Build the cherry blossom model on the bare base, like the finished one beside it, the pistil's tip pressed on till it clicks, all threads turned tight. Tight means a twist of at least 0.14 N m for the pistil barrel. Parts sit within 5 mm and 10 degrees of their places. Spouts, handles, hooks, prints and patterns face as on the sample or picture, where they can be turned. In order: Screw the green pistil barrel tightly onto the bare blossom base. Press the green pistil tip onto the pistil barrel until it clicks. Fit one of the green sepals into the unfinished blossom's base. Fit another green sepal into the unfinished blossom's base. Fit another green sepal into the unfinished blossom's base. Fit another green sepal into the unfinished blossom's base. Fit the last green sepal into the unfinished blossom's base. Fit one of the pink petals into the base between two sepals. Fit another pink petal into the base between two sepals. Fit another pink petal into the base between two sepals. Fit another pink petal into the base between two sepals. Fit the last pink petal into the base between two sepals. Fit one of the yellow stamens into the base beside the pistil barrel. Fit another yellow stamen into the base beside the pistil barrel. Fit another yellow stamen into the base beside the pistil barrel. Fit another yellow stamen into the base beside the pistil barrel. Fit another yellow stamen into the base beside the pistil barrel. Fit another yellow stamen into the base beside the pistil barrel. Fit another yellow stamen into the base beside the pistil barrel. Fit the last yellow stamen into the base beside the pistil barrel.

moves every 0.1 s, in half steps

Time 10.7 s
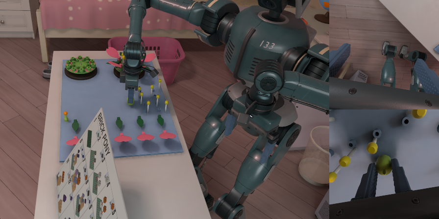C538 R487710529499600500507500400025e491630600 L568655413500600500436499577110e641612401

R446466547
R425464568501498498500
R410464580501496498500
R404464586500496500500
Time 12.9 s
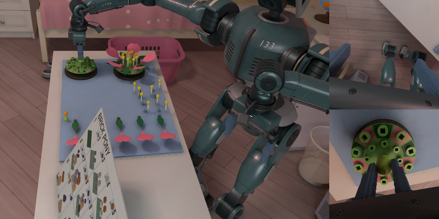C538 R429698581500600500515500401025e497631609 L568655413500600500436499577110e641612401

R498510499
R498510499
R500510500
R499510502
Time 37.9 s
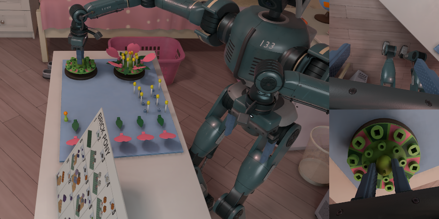C538 R428704581500600501491501400025e496632608 L568655413500600500436499577110e641612401

R500504500500600500500
R500506500500612500500e499494497 Le500500500
R500506500498614499500
R500506500498614499500
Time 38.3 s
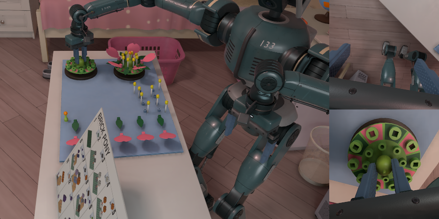C538 R428704581500600501423500437025e496631608 L568655413500600500436499577110e641612401

R500506500498614499500
R500506500498614499500
R500506500498612499500
R500506500500614500500
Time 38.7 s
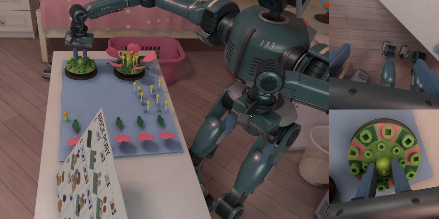C538 R428704581500600501401500514025e496632608 L568655413500600500436499577110e641612401

R502506501500614500500
R502506501498614499500e502496501
R502506501498614499500
R502506501500614500500
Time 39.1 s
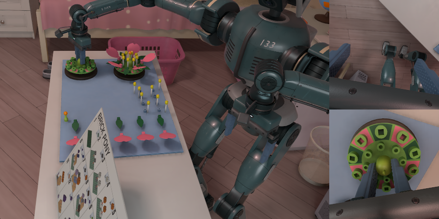C538 R428704581499600501443499582025e496631608 L568655413500600500436499577110e641611401

R502506501500614500500
R502506501498614499500
R502506501498614499500
R502506501498614499500e499494497 Le499500502
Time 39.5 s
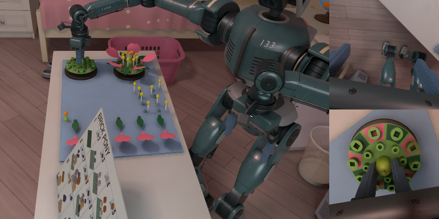C538 R428704581499600501520499598025e496632608 L568655413500600500436499577110e641612401

R500500500500478500500
hold
hold
hold
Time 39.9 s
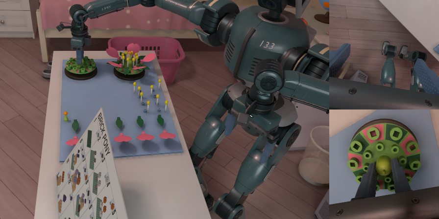C538 R428704581499600501502499600025e496631608 L568655413500600500436499577110e641612402

hold
R500508500500508500500
R500512500500518500500
R500514500500524500500
R500514500500526500500
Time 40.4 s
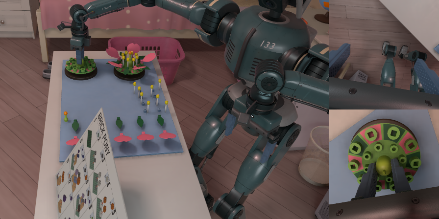C538 R428704581499600501511499599025e496631608 L569655413500600500436499577110e641612402

R498502499500496500500
hold
hold
hold
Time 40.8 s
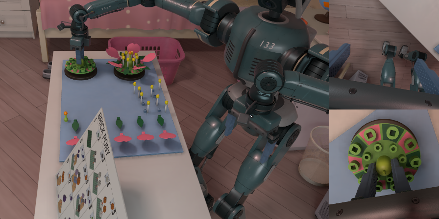C538 R428704581499600501510499600025e496631608 L568655413500600500436499577110e641612402

hold
R500502500500500500510
R500502500500500500509
hold
hold
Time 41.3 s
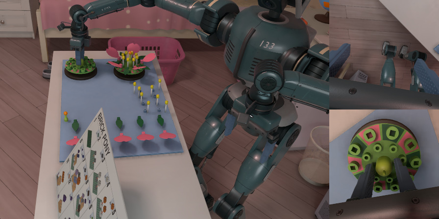C538 R428704581499600501510499600034e496631608 L568655414500600500436499577110e641612402

R500496500
R500482500
R501466498500498500497
R501456492500490500500
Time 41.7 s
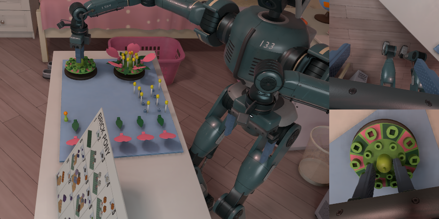C538 R428700581499600501509499600031e497630609 L568655414500600500436500577110e641612402

R501458479500480500500
R502466450500460500500
R503476423500438500500
R503488402500418500500
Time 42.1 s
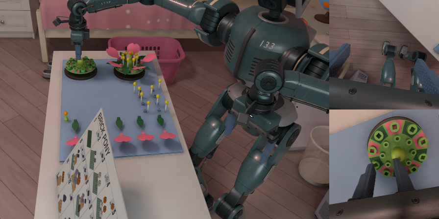C538 R428693571499600500481499598031e495628606 L568655414500600500436500577110e641612402

R505498390501406498500e470486444
R505504384501402498500e468484432
R504508381500398500500e468490426
R505512384500400500500e471498423
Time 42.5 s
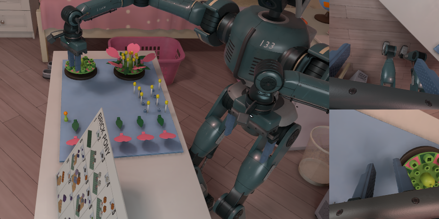C538 R429693547500600500422500562031e488626592 L568655413500600500436500577110e641611402

R506514382500400500500e477500418
R504516379500398500500
R504516381500398500500
R505516384500400500500
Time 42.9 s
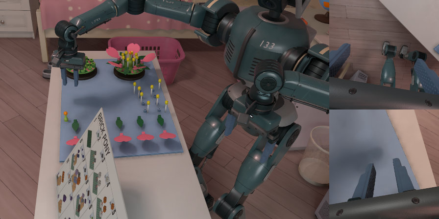C538 R430697522501600500400501494031e483627573 L568655413500600500436500577110e641612402

R506518386499402502500
R505516396499410502500
R504514413500424500500
R501512439500448500500
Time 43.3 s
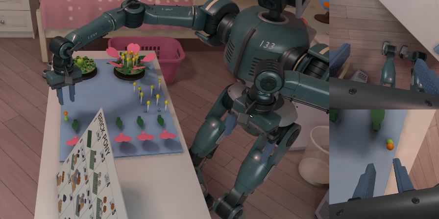C538 R431700500501600501424501435031e483632552 L568655413500600500436500577110e641612402

R501512465499470502500
R500506487499486502500
R499502497
hold
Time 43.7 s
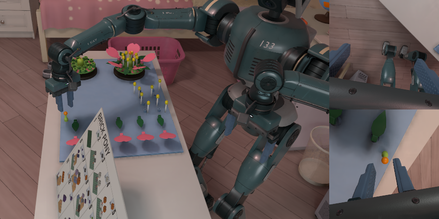C538 R431702496500600501434501425031e484633547 L568655414500600500436500577110e641612402

hold
R498518499500500500492
R498536499
R499548497
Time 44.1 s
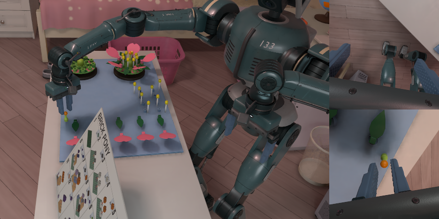C538 R431707496500600501434501425023e484635546 L568655414500600500436499577110e641612402

R500546500
R500540500
R500530500
R501518498
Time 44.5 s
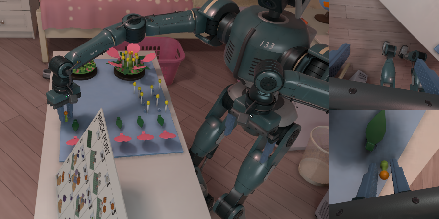C538 R431714496500600501434501425023e485640544 L568655414500600500436499577110e641612402

R498508499
hold
R500502500
hold
R500500500501500498477
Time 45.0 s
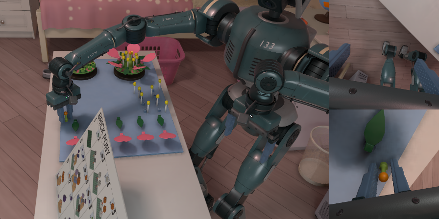C538 R431715496500600501434501425023e485641543 L568655414500600500436499577110e641612402

hold
hold
hold
hold
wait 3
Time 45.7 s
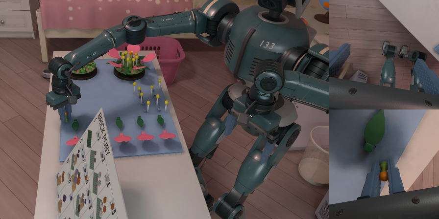C538 R431715496501600501434501425013e486641542 L568655414500600500436499577110e641612402

R500488513
R501474530
R497466565
R496468594
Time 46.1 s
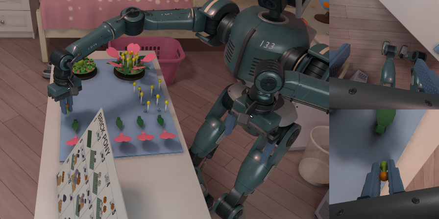C538 R431710505500600501434501425013e483637552 L568655413500600501436499577110e641612402

R496468619e491462621 Le500500500
R497468630
R497468634
R497470634500500500500
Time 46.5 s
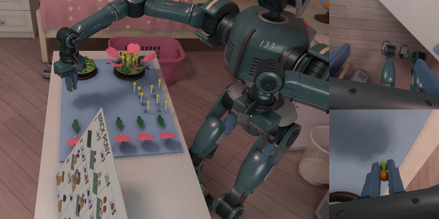C538 R430703532501600500434501425013e483631577 L568655413500600501436499577110e641612402

R495470635
R497470636
R497474634
R496476632
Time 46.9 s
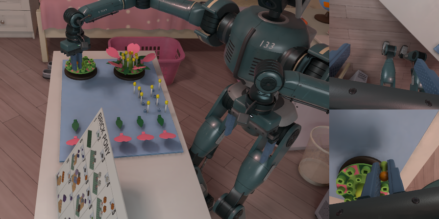C538 R430697560500600500434500425013e490630598 L568655413500600501436499577110e641612402

R497480623
R496486606
R498492575
R498496544
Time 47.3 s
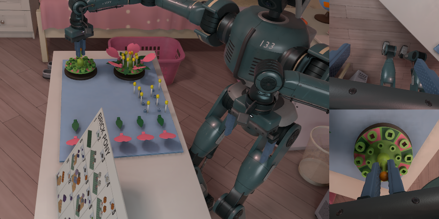C538 R429694580500600500434500425013e497631609 L568655414500600500436499577110e641612402

R498498518
hold
hold
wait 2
R498504499
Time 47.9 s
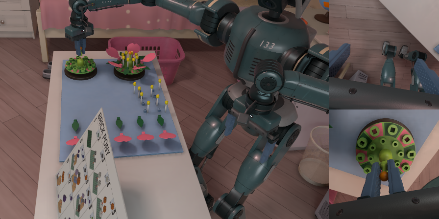C538 R429694581500600501434501425013e497631610 L568655414500600500436499577110e641612402

R497508497
R497510497
R498510499
R500512500
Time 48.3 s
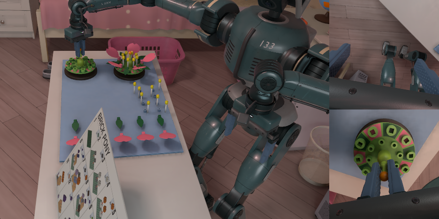C538 R428696581500600501434501425013e497631609 L568655413500600500436499577110e641612402

R500512500
R500512500
R500512500
R500516500
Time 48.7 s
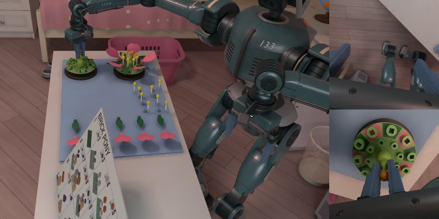C538 R428697581500600501434501425013e497632609 L568655413500600500436499577110e641612402

R500518500
R500520500
R500522500
R500524500
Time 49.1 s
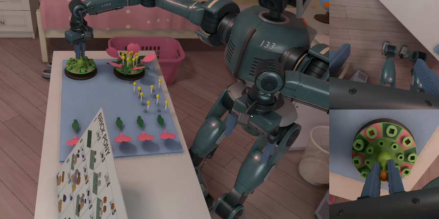C538 R428698581500600501434501425013e496632608 L569655413500600500436499577110e641612402

R500528500
R500532500
R496504501
R497504501
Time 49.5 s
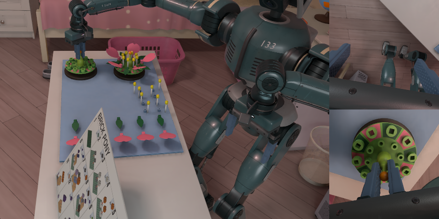C538 R428698581500600501434501425013e496632608 L569655413500600501436499577110e641612402

hold
R502506501
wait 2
R500500500500500500500
hold
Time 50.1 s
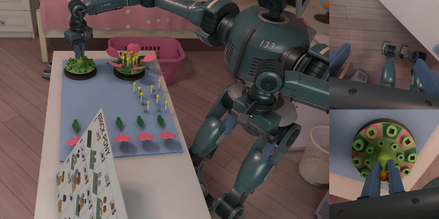C538 R428698581500600501434501425013e496632608 L568655414500600500436499577110e641612402

hold
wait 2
R500500500500500500510
R500500500500500500508
hold
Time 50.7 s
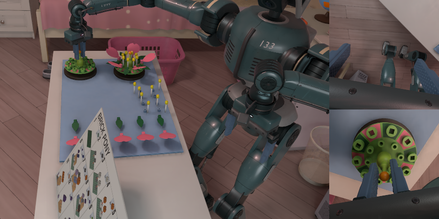C538 R428698581500600501434501425021e496632608 L568655414500600500436499577110e641612402

hold
R500492500
R504474501
R506460502500500500521
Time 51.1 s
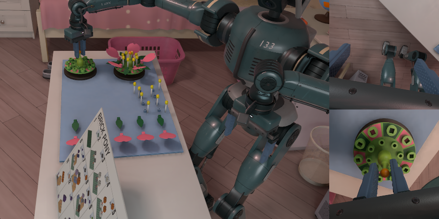C538 R428695581500600501434501425021e497632609 L568655413500600500436500577110e641612402

R506452500498498499500
R515456488499488497500
R532468473501472498500
R558484454500454500500
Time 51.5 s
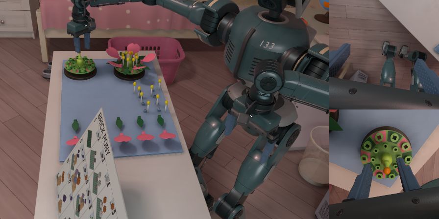C538 R433687577501600500445501416042e498631611 L568655413500600500436500577110e641612402

R580494436498436499500
R594500426499424497500
R599506419499420497500
R604510417501416498500
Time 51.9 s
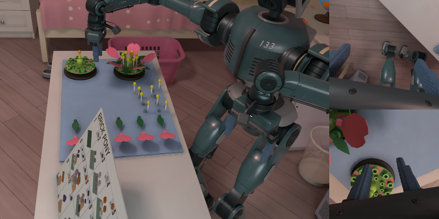C538 R452687561501600500497500400042e502632616 L568655413500600500436500577110e641612402

R604512417501416498500
R604514417499416496500
R604516415499416496500
R604518417501416496500e473488461
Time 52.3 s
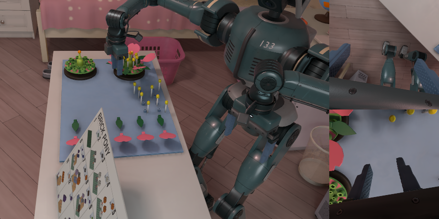C538 R474690543502600502555500416042e500632613 L568655414500600500436500577110e641612402

R604518417501416496500e463484448
R601516418501418498500e460482438
R603518418501418498500
R601518418503418499500
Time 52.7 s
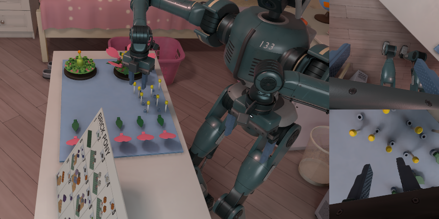C538 R496693526502600505593500463042e492629600 L568655414500600500436500577110e641612402

R599522417503418499500
R593524423501424498500
R581526434501436498500
R558528454501454498500e486502415
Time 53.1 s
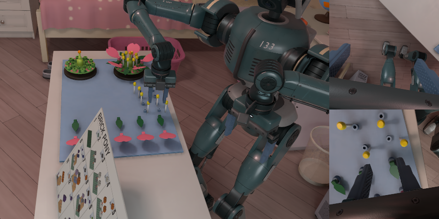C538 R514698511500600506599499513042e484628577 L568655413500600500436500577110e641612402

R530526474500474500500
R512520489500488500500
R503510497
hold
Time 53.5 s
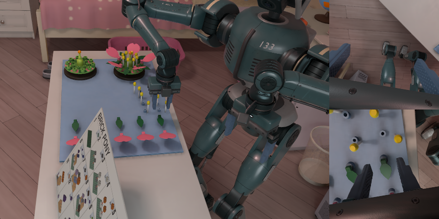C538 R517702509499600507598499522042e483629569 L568655414500600500436500577110e641612402

hold
hold
R498512499500502500481
R496524499
R496532499
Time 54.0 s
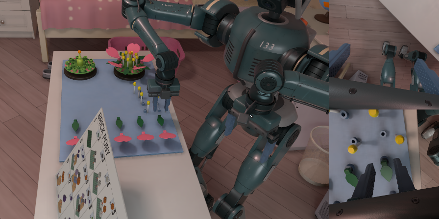C538 R516705509499600507598499521028e483630569 L568655414500600500436499577110e641612402

R498532499
R500530500
R500526500
R501518498
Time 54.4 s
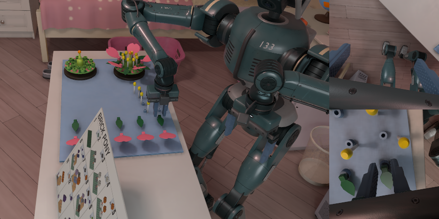C538 R516711509499600507598499521023e482633568 L568655414500600500436499577110e641612402

R501510498
R500504500
hold
R498500499500500500477
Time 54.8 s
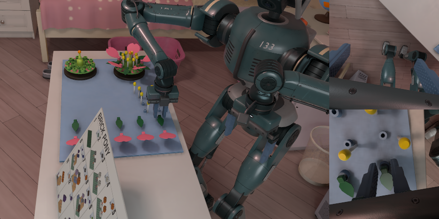C538 R516712509499600507598499521022e482634568 L568655414500600500436499577110e641612402

hold
R500500500
hold
hold
hold
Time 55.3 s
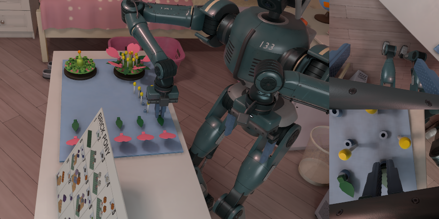C538 R516712509499600507598499521010e482634568 L568655413500600500436499577110e641612402

R499476502
R497452503500502500500
R485430514500512500500
R470420528498522499500
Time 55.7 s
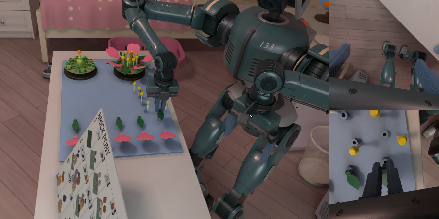C538 R515703510499600506598499517010e483630572 L568655413500600501436499577110e641612402

R444422547498540499500e518464592
R422428565498554499500
R405444576498564499500
R399456582499570502500
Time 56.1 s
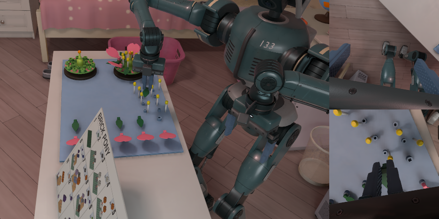C538 R500688522502600504598499482010e489626594 L568655414500600501436499577110e641612402

R396466583499572502500
R396472583499572502500
R394478583499570502500
R395480581499570502500
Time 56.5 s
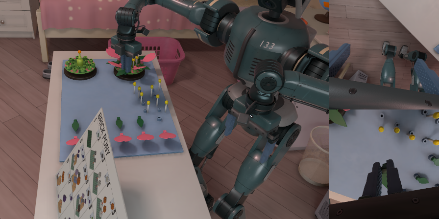C538 R478682540503600502576499435010e498629610 L568655414500600501436499577110e641612402

R395482581499570502500
R394486583499572502500
R394490583501570503500
R394490583501570503500
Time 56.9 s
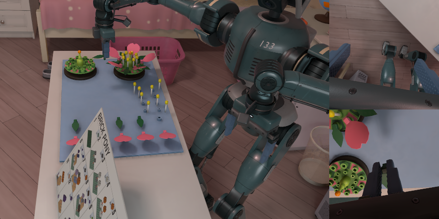C538 R456679557503600500534499406010e502631615 L568655414500600500436499577110e641612402

R395494581501572503500
R393500580501572503500e484488480
R393510580503570503500e477484469
R396520577503568503500e468486456
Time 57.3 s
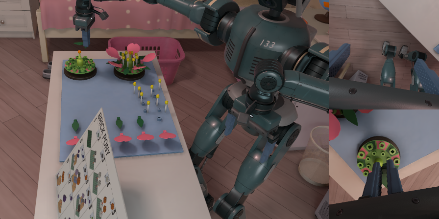C538 R435679575502600499483500402010e499629612 L568655414500600500436499577110e641611402

R408538568503560503500
R423552554503550503500
R449564534503530503500
R472568516501514503500
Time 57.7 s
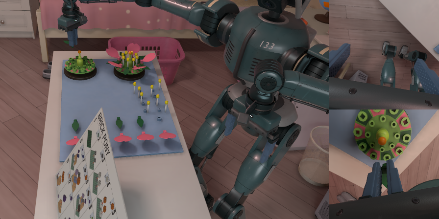C538 R419689587501600500449501414010e492630602 L568655414500600500436500577110e641612402

R488556504501506503500
R496538499
R501518498
R501506498
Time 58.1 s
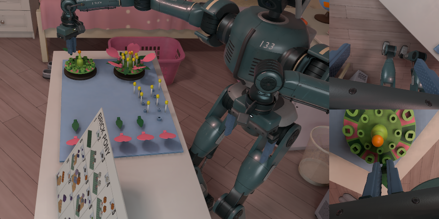C538 R418697588500600500447501415010e491632600 L568655414500600500436499577110e641612402

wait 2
R499502497
R497506495502498501500
R497510495
R499510497
